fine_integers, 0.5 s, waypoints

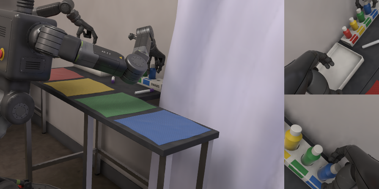R 664 -117 80, 0 0 -100, 99 17 0, 56, tips 15 11 125, 24 82 126, 6 82 126, -10 40 64, -21 39 59. L 503 264 170, 0 -1 -100, -94 35 0, 62, tips 15 -8 124, 23 -85 126, 6 -86 125, -10 -40 66, -22 -39 59. Base. Camera -506 -1336 445, 65 71 -28, 75 -66 7
66439,-11723,8003,20235,24003,23,5623,1489,1072,12469,2424,8167,12569,560,8224,12587,-990,4028,6363,-2143,3927,5872,50273,26385,17043,17863,-25796,94,6230,1464,-792,12409,2350,-8492,12554,632,-8554,12531,-1021,-4042,6567,-2171,-3940,5943,0,0,0

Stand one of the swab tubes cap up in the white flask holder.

66432,-11713,9959,20235,24001,24,5549,1490,1127,12470,2422,8188,12570,556,8232,12583,-990,4029,6560,-2135,3931,5933,50268,26390,17047,17871,-25806,83,6220,1473,-817,12409,2351,-8508,12554,629,-8557,12527,-1027,-4104,6578,-2115,-3953,5874,-3,-4,-2
